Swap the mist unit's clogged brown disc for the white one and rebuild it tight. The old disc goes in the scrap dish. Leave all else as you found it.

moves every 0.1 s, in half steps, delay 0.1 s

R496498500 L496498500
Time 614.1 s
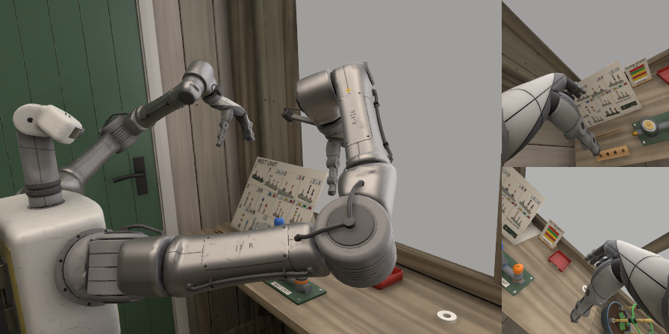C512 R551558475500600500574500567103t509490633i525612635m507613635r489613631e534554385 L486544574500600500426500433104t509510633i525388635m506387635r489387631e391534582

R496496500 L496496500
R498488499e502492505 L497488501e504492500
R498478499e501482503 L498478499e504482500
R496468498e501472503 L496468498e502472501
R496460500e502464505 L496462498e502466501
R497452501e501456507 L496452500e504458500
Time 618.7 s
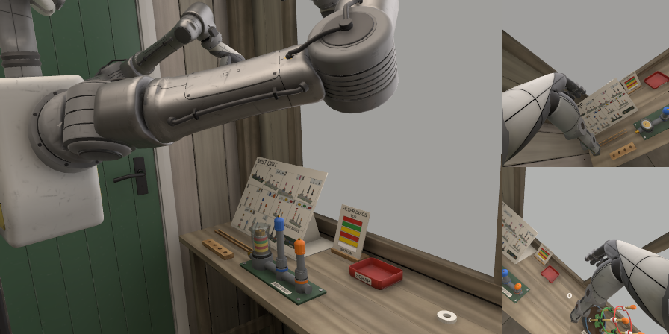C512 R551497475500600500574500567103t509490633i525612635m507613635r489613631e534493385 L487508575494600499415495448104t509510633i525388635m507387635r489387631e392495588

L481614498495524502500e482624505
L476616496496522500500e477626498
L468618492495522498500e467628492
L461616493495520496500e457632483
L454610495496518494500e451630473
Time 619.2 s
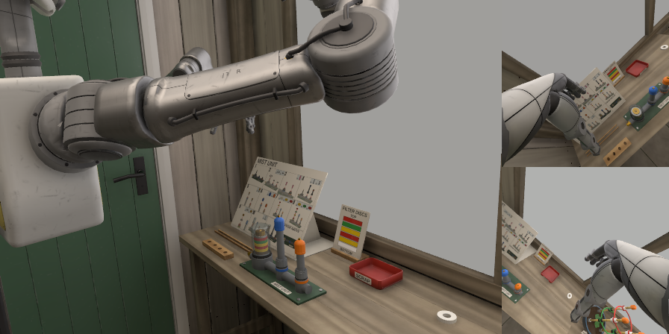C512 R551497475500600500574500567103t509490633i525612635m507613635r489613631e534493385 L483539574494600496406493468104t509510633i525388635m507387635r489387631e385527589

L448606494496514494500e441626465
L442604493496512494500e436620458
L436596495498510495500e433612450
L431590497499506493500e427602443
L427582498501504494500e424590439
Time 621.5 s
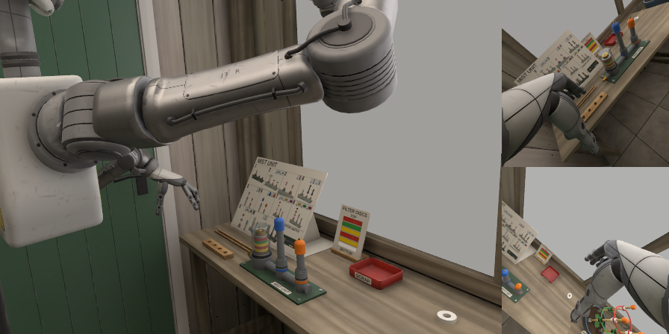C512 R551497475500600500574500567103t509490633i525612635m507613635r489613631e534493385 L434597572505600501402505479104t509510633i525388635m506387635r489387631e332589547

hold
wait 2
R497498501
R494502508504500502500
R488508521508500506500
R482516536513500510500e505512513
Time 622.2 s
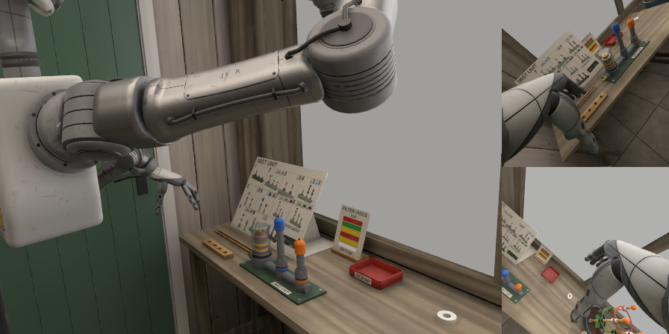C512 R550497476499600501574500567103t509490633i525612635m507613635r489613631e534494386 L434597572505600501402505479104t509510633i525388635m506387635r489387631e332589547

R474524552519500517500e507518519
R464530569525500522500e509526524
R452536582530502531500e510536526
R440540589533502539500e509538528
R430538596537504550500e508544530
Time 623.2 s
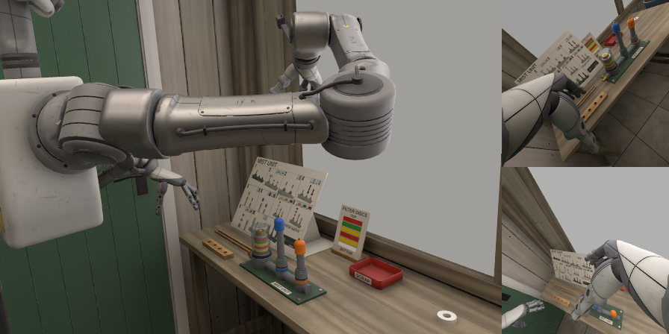C512 R519512520437559550573523564103t509490633i525612635m506613635r489613631e538514399 L434597572505600501402505479104t509510633i525388635m506387635r489387631e332589547

R426498576529522621500e491588535
R446494566523524629500e484592535
R467500558518524640500e478600534
R491514549513524646500e472602533
R512532543508524653500 L498498499
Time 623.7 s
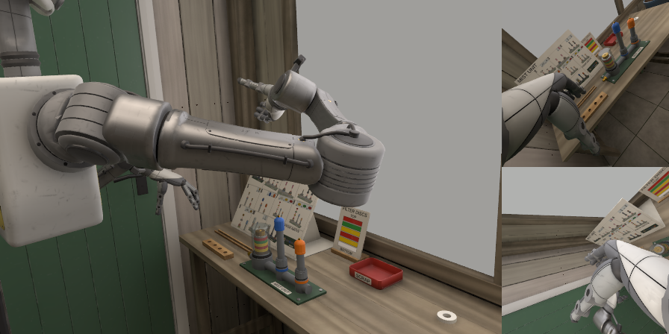C512 R502508541437464569529571564103t509490633i525612635m506613635r489613631e535535409 L434597572505600501402505479104t509510633i525388635m506387635r489387631e332589547

R527550536505524658500
R536564532505524660500
R537572530505524660500e451584546
R533578530506524661500e450572558
R518588532508524657500e446562566
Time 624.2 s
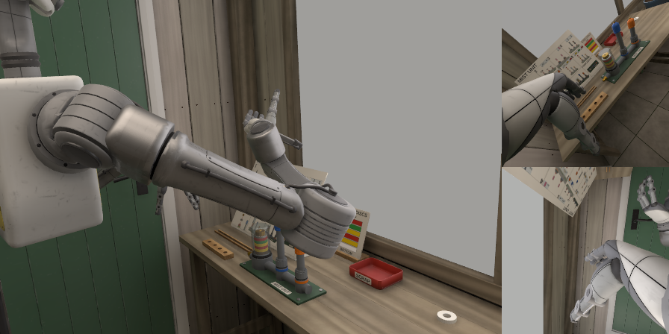C512 R514520552539439569445545571103t509490633i525612635m506613635r489613631e524559419 L434597572505600501402505479104t509510633i525388635m506387635r489387631e332589547

R499602532505526654500e445554569
R475616526502528646500e443548569
R449624516496530634500e443542564
R426622508492530624500e442536561
R410614501488532613500e442530560
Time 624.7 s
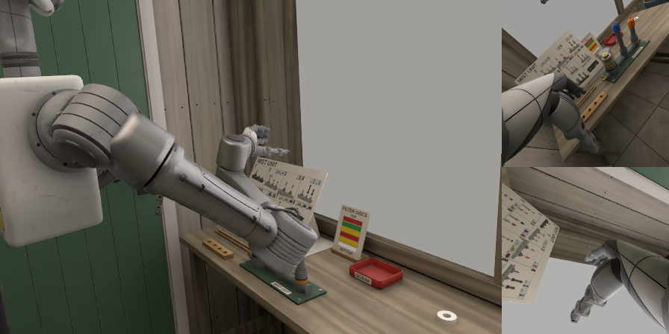C512 R513552559580532551460464585103t509490633i525612635m506613635r489613631e510573435 L434597573505600501402505479104t509510633i525388635m506387635r489387631e332589547

R400604492483534600500e444526556
R395590485478532587500e447520550
R395574479478530573500e450516543
R402558473477528560500e456512539
R412546471478526549500e460508535
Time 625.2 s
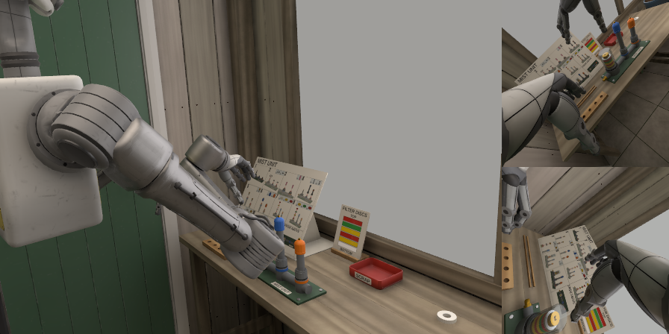C512 R485582556533591523521469593103t509490633i525612635m506613635r489613631e495581448 L433597573505600501402505479104t509510633i525388635m506387635r489387631e332589547

R425534473478522538500e465506530
R438524477481516529500e471502524
R452516480486512520500e478502519
R465508484490508513500e485500513
R481504489494504508500e491500509
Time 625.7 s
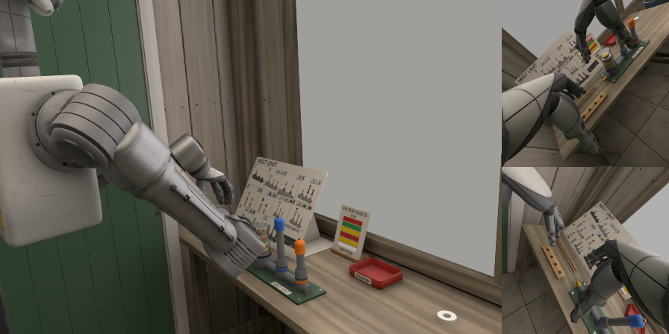C512 R465592549503600503545496589103t509490633i525612635m506613635r489613631e486583454 L433597573505600501402505479104t509510633i525388635m506387635r489387631e332589547

hold
hold
R501496498500500500500
hold
hold
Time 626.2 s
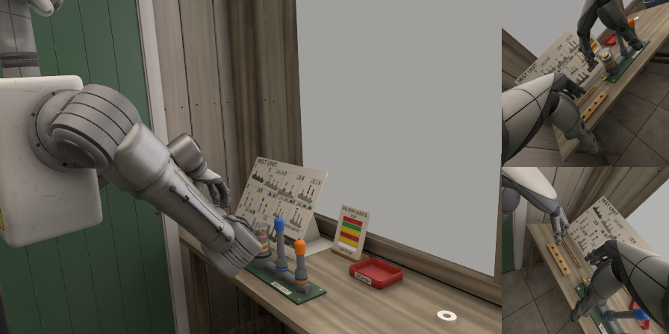C512 R463592548500600500547500589103t509490633i525612635m506613635r489613631e485583455 L434597573505600501402505479104t509510633i525388635m506387635r489387631e332589547

hold
R500498496
R501498494
hold
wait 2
B503500497
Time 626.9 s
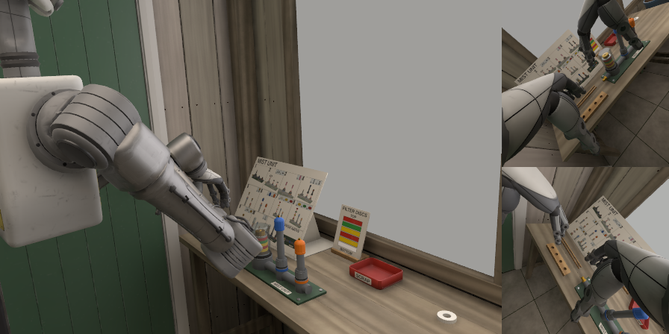C512 R463592548500600500547500588103t509490633i525612635m506613635r489613631e485583455 L433597573505600501402505479104t509510633i525388635m506387635r489387631e332589547

B513501488
R501498498 B527502476
B538502466
B543501461
B544501460
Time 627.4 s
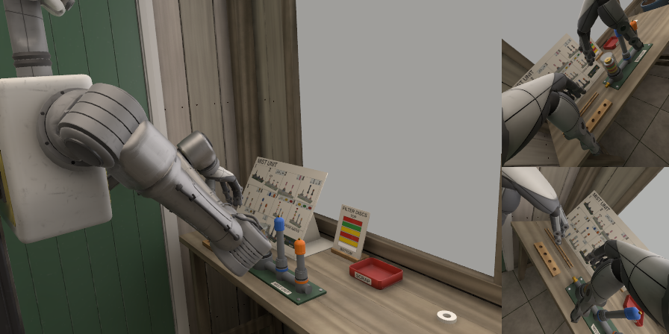C512 R476592550500600500552500585103t509490633i525612635m506613635r489613631e493583456 L448597576506600501401506485104t509510633i525388635m506387635r489387631e347589557

B539502464
B528502474
B514501486
hold
hold
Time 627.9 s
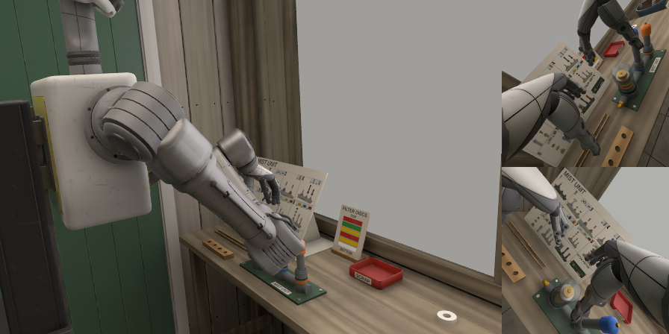C512 R501592551499600500561500579103t509490633i525612635m506613635r489613631e507583456 L477597581505600500400505496104t509510633i525388635m506387635r489387631e372589572

hold
hold
hold
hold
hold
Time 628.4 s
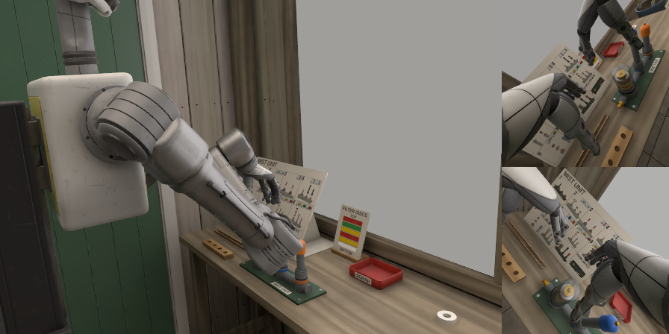C512 R501592551500600500561500579103t509490633i525612635m506613635r489613631e507583456 L476597580505600500400505496104t509510633i525388635m506387635r489387631e372589573

hold
E511506
E533516
E553526
R501498498 E557528
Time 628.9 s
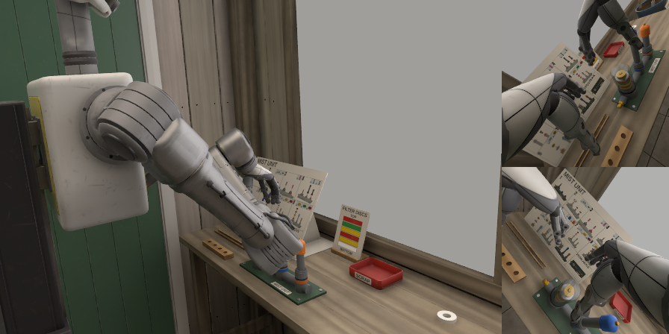C512 R500592551500600500561500579103t509490633i525612635m506613635r489613631e507583456 L476597580505600500400505496104t509510633i525388635m506387635r489387631e372589572

E540520
hold
hold
hold
hold
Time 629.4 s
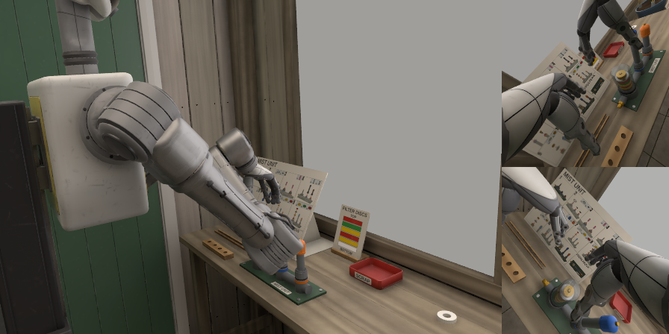C512 R501592551500600500561500579103t509490633i525612635m506613635r489613631e507583456 L476597580505600500400505496104t509510633i525388635m506387635r489387631e372589572

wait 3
Lr500503500
Lr499527500
Li501500500r499558481
Lr500563454
Lr501539446
Lr502513463
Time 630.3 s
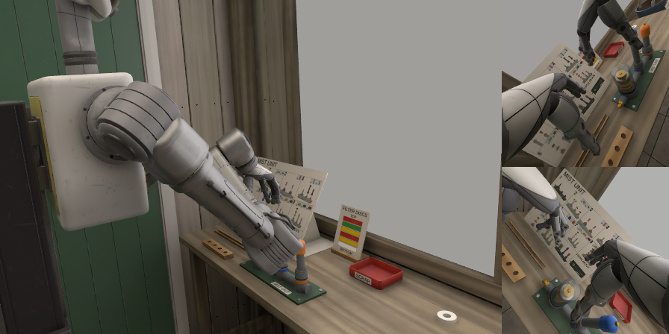C512 R501592551500600500561500579103t509490633i525612635m506613635r489613631e507583456 L476597580505600500400505496104t509510633i526388635m506387635r488444612e372589572

hold
Lr501501493
Lr500500495
Rr500497500
Rr499473500
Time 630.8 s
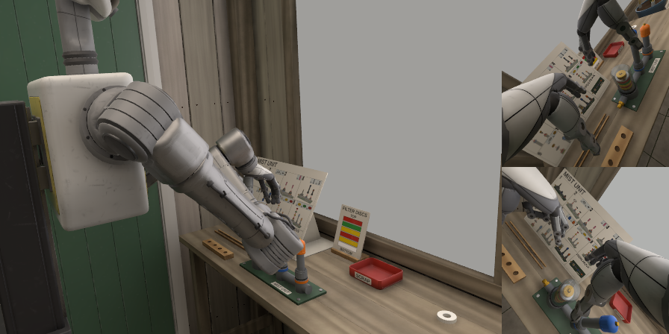C512 R501592551500600500561500579103t509490633i525612635m506613635r489613631e507583456 L476597580505600500400505496104t509510633i526388635m506387635r490457572e372589572

Ri501500500r499442481
Rr500437454
Rr501461446
Rr502487463
hold
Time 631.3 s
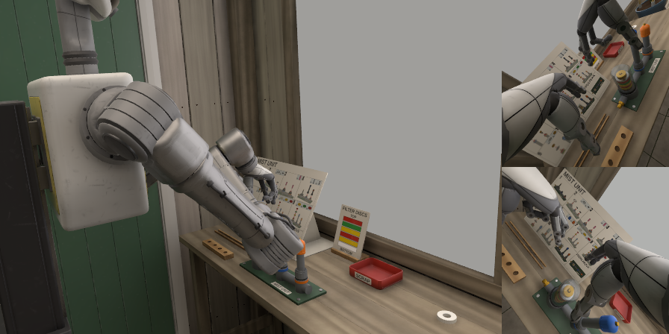C512 R501592551500600500561500579103t509490633i526612635m506613635r488544590e507583456 L476597580505600500400505496104t509510633i526388635m506387635r489457571e372589572

Rr501499493
R499500497500502500500t500502501i500498501m500498500r500500495
R498506495500508500500t500506502e511492501
R498510495500516500500t500514503i500494502m500494501r500500497e520486501
R500512496500518500500t500502500i500499500m500497500r500501500e520482504
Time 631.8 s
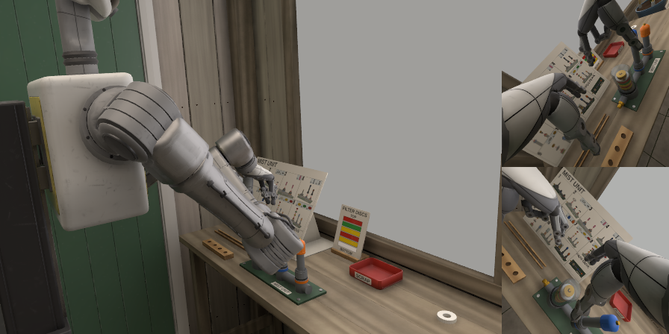C512 R500593551500600500563500578102t509492634i526610636m506611635r489543571e508583456 L476597580505600500400505496104t509510633i526388635m506387635r489457571e372589572

R500514496500520500500t500501499i500499499m500495500r500500501e518482505
R498514495500520500500i500501499r500500501e518482505
R497514496500520500500t500501499i500500498m500495499e517482507
R499514497500518500500t501503500i500498498m500496500e516482509
R500514496500518500500t500512501i500501499m500494500r500500499e513484509
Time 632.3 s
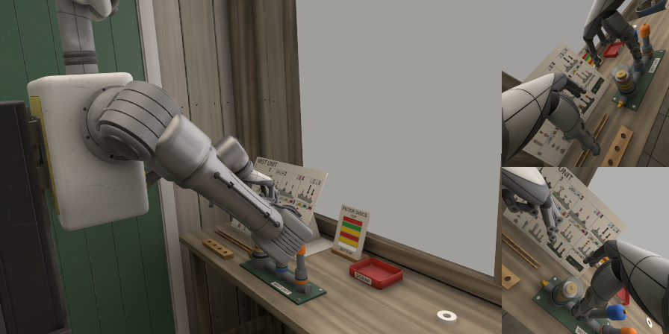C512 R500597551500600500576500565091t510497634i525605637m506605635r489543571e512578457 L476597580505600500400505496104t509510633i526388635m506387635r489457571e372589572

R500514496500520500500t501530500i499491502m500485500r500500497e501494510
R500518496500518500500t500501500i500499500m500497500r500500501
R497530496500514500500t499496499i500497499m500499500r500500501
R497540496500512500500t499490499i501498498m500502500
R499542497500512500500t500502500i500504500m500496500
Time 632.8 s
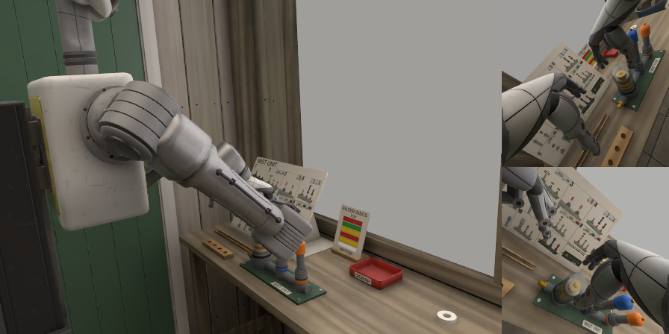C512 R500603550500600500586500552073t512509635i525600636m506596635r489543571e512578459 L476597580505600500400505496104t509510633i526388635m506387635r489457571e372589573

R500536496500510500500t501522498i500495501m500488498r500501498
R499518497t500500499i500498500m501500500r500501500
Rt499495499i500497499r500500501
R501498498m500506501
Rt499500500m499500500
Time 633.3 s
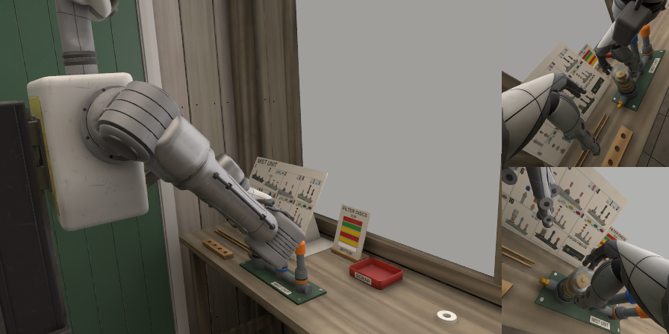C512 R500610550500600500589500546067t512511634i525596636m507593635r489544571e508581458 L476597580505600500400505496104t509510633i526388635m506387635r489457571e372589573

Rt501503500i500499500m500498500
Rt501507500i500495500m500494500
Ri500492500m500492500
Rt501505500i500490500m500490500
Rt501504500i500489500m500495500
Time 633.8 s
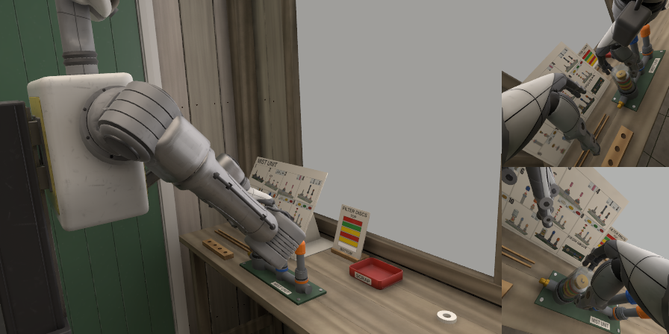C512 R500610550500600500589500546061t513514634i525593635m507589635r489543572e508581458 L476597580505600500400505496104t509510633i526388635m506387635r489457571e372589573

Rt500499500i500495500m500496500
Ri500495500m500501500
Rt500508500i500498500m500496499r500500499
Rt501517498i500494499m500492498r500500497
Rt501523497i499491498m500489497
Rt501521497r500500497
